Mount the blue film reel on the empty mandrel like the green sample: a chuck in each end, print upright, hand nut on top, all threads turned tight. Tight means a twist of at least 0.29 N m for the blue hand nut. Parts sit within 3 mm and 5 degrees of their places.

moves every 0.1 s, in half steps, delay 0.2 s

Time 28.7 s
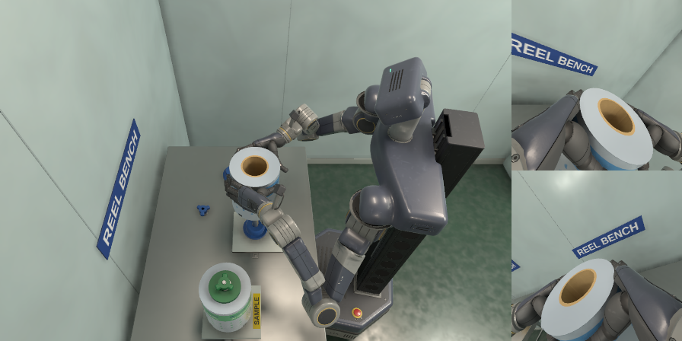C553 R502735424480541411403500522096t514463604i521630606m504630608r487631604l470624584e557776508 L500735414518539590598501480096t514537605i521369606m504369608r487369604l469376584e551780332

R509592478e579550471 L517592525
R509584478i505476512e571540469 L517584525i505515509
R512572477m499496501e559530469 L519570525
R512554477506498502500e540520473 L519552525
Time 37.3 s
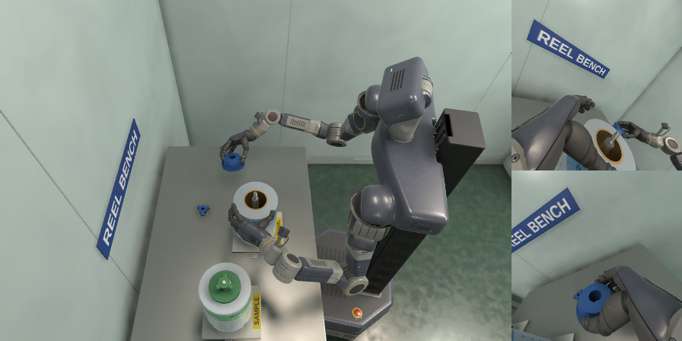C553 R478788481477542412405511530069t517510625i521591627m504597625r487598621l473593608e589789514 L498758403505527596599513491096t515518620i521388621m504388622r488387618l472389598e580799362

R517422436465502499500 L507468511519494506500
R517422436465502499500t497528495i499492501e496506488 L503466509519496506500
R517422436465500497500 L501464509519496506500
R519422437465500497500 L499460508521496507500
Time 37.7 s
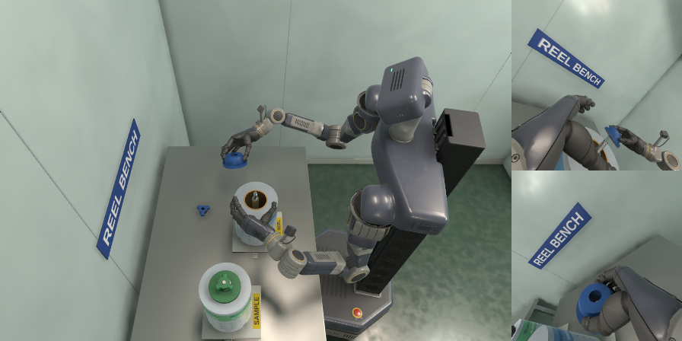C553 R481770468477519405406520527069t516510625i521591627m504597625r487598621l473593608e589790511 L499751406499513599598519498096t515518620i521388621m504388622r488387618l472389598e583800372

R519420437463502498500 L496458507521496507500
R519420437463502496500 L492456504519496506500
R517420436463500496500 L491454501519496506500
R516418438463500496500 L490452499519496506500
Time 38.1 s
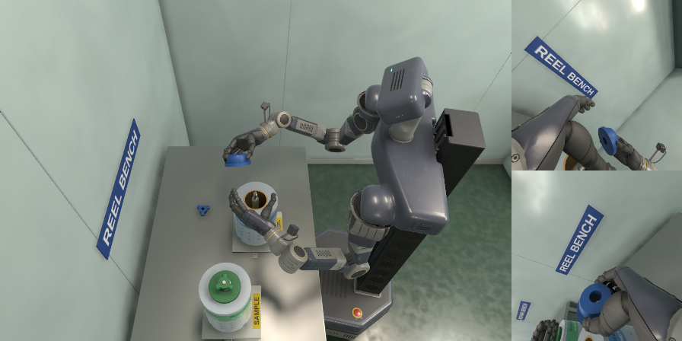C553 R485752454476494403407529521069t514510624i521590628m504597625r487599621l473593608e587792508 L498742408496498600597523504096t515518620i521388621m504388622r488387618l472389598e584800374

R518418439463502496500 L488452498519498506500
R518420441465502497500 L486454497519498506500e484496454
R517424442467500497500 L486460497516498503500
R514436452471500499500t500528496i499493501r503491501 L491470497512498502500
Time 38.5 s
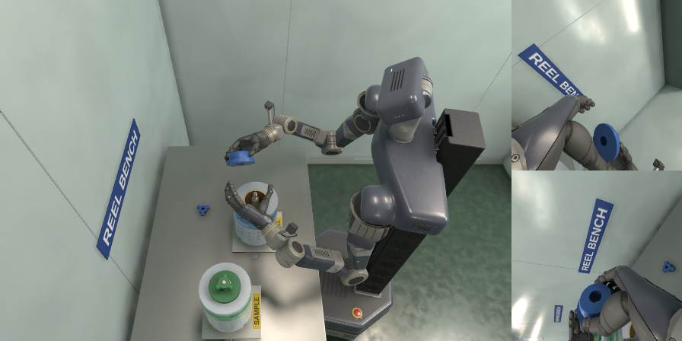C553 R488733440475469408408537513069t514510624i521590628m504597625r487599621l473593608e581792504 L495731408494485599596527510096t515518620i521388621m504388622r488387618l472389598e581800367

R511454466478502497500 L494476498509498503500
R508472482488502498500 L496484499
L500494500502500501500
hold
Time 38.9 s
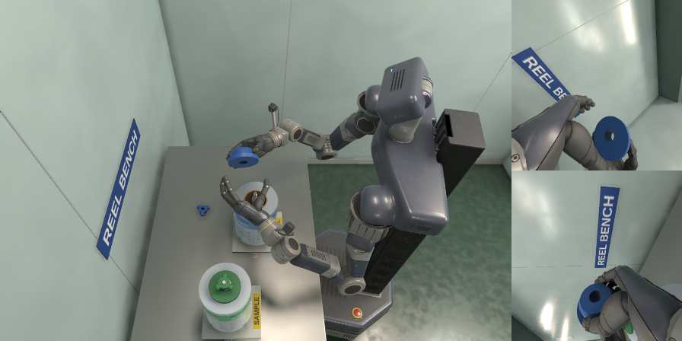C553 R491719430473451417409540506069t514510625i521591628m504597625r487599621l473593608e574791498 L492724408494475597595528514096t515518620i521388621m504388622r488387618l472389598e578799360

hold
hold
Rt501528495i498493500
hold
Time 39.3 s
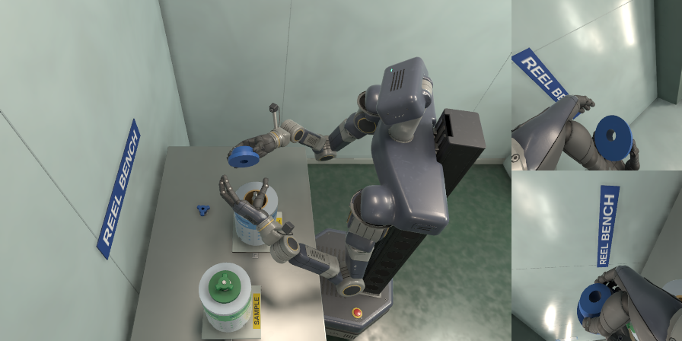C553 R491718429473450418409540505069t514510625i521591628m504597625r487599621l473593608e573791497 L492724408494474596595528514096t515518620i521388621m504388622r488387618l472389598e577799359

R503500499
hold
hold
hold
L501494522500498500500
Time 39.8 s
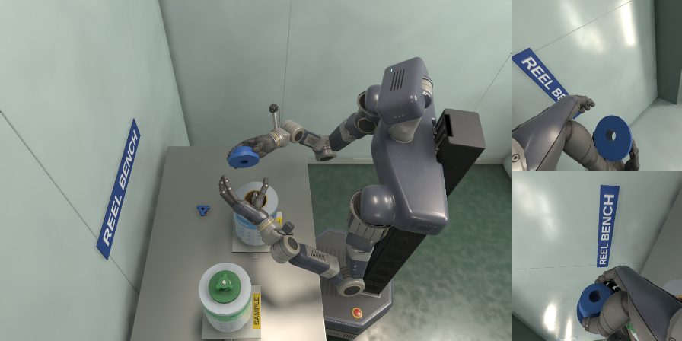C553 R491718429473450418409540505069t515510624i520591628m504597625r487599621l473593608e573791497 L492724408494474596595528514096t515518620i521388621m504388622r488387618l472389598e577799359

L501490542498494499500
L501488549
L500488544498496499500
L499488540
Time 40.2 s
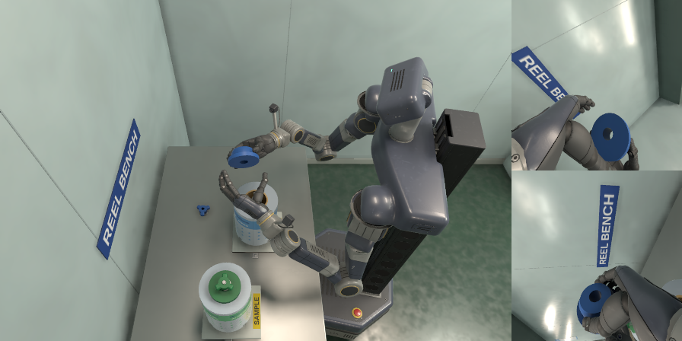C553 R491718429473450418409540505069t515510624i520591628m504597625r487599621l473593608e573791497 L491722413491475596595528516096t515518620i521388621m504388622r488387618l472389598e576798359

L501488536
L501492522
hold
hold
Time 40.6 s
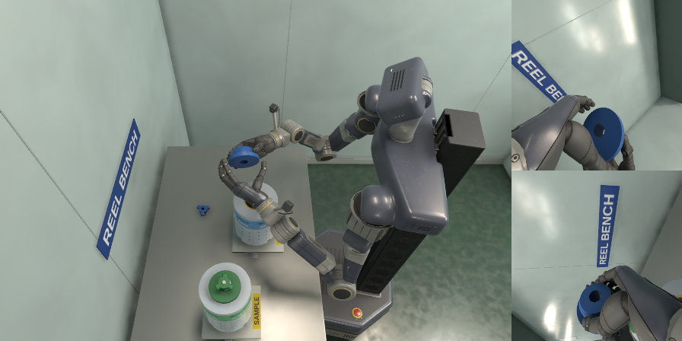C553 R491718429473450418409540505069t515510624i520591628m504597625r487599621l473593608e573791497 L491720422490475596594528517096t515518620i521388621m504388622r488387618l472389598e571797355

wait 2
Lt500495503i500505503m500504503r500505503l500505503
hold
Lt500494503i500506503m500505503r500505503l500505504
Lt500494502i500506502m500506501r500506501l500504503
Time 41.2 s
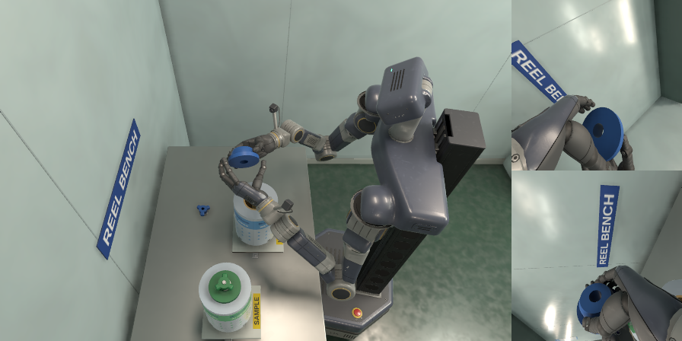C553 R491718429473450418409540505069t515510624i520591628m504597625r487599621l473593608e573791497 L491720422490475596594528517096t515515622i521391623m504390624r488391621l472393600e570797355

Ri499492501m500484499r504490501 Lt500494502m500506501r500506500
Lm500505500
Li500506500m500505500r500505500l500502501
Lt500495500i500507500m500505500r500506500
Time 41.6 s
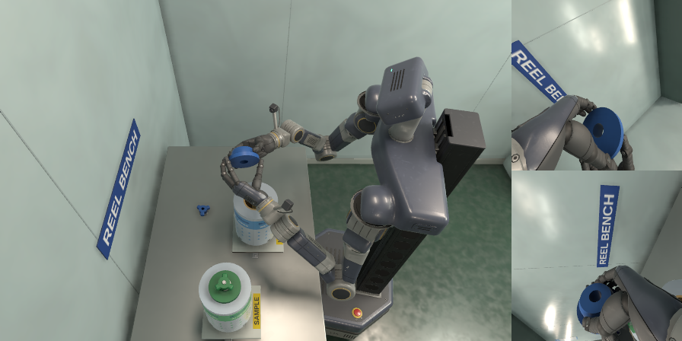C553 R491718429473450418409540505069t515510624i520591628m504597625r487599621l473593608e573791497 L491720422490475596594528517096t515509624i521397625m504396625r488397621l472397603e570797355

Lt500499500m500505500
Li500500501m500505500r500505500l500499500
Lt500494501i500505501m500501500r500505500l500504502
Lt500484503i500509501m500502500l501508504
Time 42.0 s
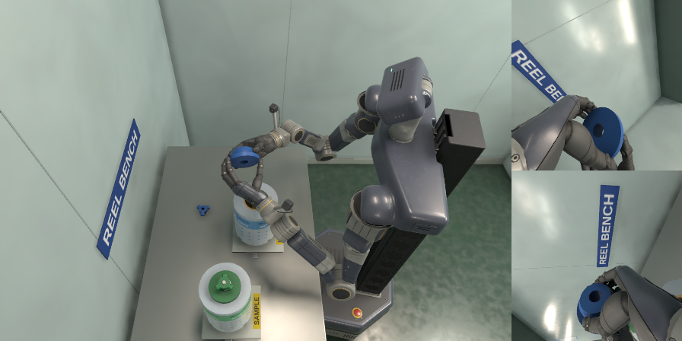C553 R491718429473450418409540505069t515510624i520591628m504597625r488599621l473593608e573791497 L491720422490475596594528517092t515508624i521402625m504401625r488403621l472398604e570797355

Lt500475503i500514501m500505500
Lt500475503m500506500
Li500515501m500508500r500501500l500502501
hold
Lt501477502
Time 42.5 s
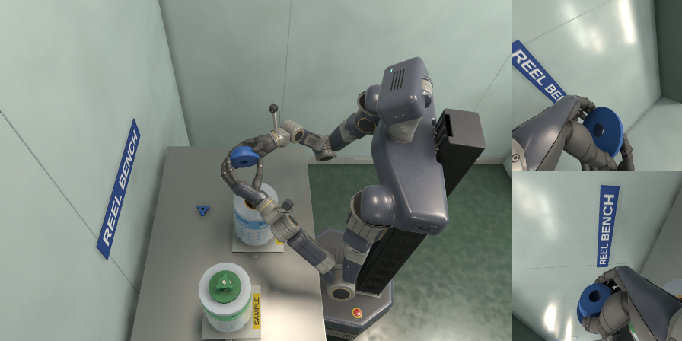C553 R491718429473450418409540505069t515510624i520591628m504597625r488599621l473593608e573791497 L491720422490476596595528517089t515505625i521403625m504401625r488408621l473407608e570797355

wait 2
R504500501t500514499i499496500m500492500r501495501
Rt499500500i500499500m499500500r500500501
Rt500498500i500501500m500502500r500501500l500501499
Rt500497500i500502500m500503500r500502500l500503499
Rt500497500i500503500m500504500r501503500l500504498
Rt500490500i500510497m500507500r500506500l499507497
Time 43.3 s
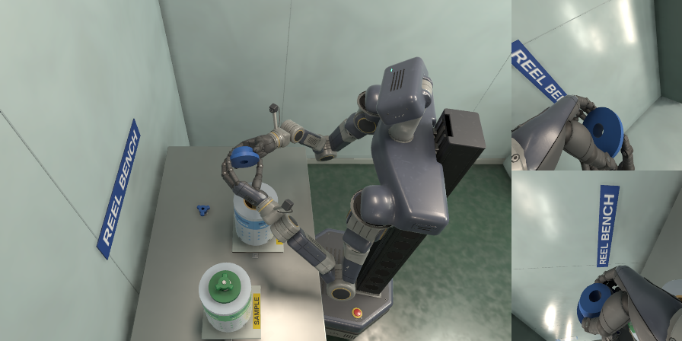C553 R491718429473450418409540505071t515508624i520592628m504598625r488601621l473593608e573791497 L491720422490476596595528517089t515506625i521403625m504402625r488408621l473408608e570797355

Rt500487500i500511497m500504500l499505498
Rt500490500m500499500r500501500 L504498501
R502500507i500503500m500495500r500496500e503496511 L504502489
R504502520i500498501m500495500r500494500e509498518 L506508468e522504503
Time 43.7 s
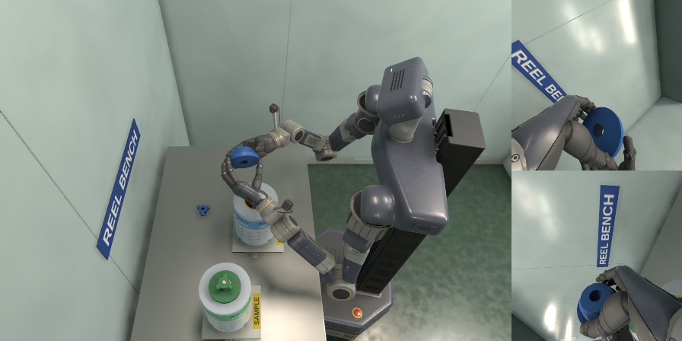C553 R491718429473450418409540505088t515499625i520601626m504604625r488606621l473598606e573791497 L491720422490476596594528517089t515506625i521403625m504401625r488408621l473408608e570797355

R506502534i500496501r500494500 L509520459496500501500
R508504539t500501500i501498500 L514534465487500502500
R509504543502500501500i501497500 L518548483480502504500
R508504545506500502500i500497500 L518558502471502505500
